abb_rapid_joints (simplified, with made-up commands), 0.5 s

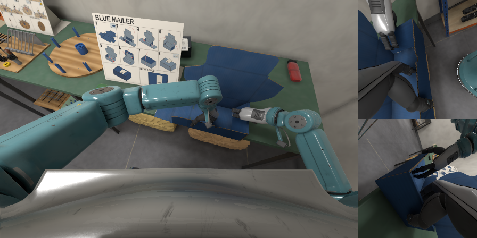R joints -9 33 5 120 58 -61 -73, 402 -285 847, 47 -12 -87, 30 95 3, 30, tips 16 23 123, 21 67 124, 4 68 124. L joints 63 -4 -85 81 50 -83 12, 369 -90 847, -6 45 -89, -31 84 44, 96, tips 21 -8 124, 22 -116 120, 0 -123 123. Torso joints 333. Base. Head 0 63. Camera 119 0 1369, 46 0 -89, 0 -100 0
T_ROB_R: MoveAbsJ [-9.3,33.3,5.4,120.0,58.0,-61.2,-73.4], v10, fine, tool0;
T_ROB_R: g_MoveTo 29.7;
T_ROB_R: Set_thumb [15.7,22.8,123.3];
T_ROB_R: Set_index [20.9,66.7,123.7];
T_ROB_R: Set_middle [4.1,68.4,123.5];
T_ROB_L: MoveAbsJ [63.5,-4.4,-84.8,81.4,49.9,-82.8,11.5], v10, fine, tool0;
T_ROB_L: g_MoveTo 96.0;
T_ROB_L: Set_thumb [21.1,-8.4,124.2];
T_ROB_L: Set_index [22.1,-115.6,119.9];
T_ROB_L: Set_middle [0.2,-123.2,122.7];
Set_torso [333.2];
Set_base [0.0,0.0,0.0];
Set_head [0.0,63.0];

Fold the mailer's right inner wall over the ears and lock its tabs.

T_ROB_R: MoveAbsJ [-7.6,34.4,5.6,115.6,62.6,-60.9,-76.3], v40, fine, tool0;
T_ROB_R: g_MoveTo 3.8;
T_ROB_R: Set_thumb [17.6,51.6,115.3];
T_ROB_R: Set_index [20.1,52.3,120.2];
T_ROB_R: Set_middle [4.1,58.4,122.1];
T_ROB_L: MoveAbsJ [63.4,-6.1,-85.5,77.3,51.7,-83.8,9.4], v40, fine, tool0;
T_ROB_L: g_MoveTo 93.6;
T_ROB_L: Set_thumb [19.7,-11.0,124.3];
T_ROB_L: Set_index [22.2,-117.4,119.5];
T_ROB_L: Set_middle [5.0,-123.1,123.7];
Set_torso [332.4];
Set_base [0.0,-0.1,0.0];
Set_head [0.0,62.9];
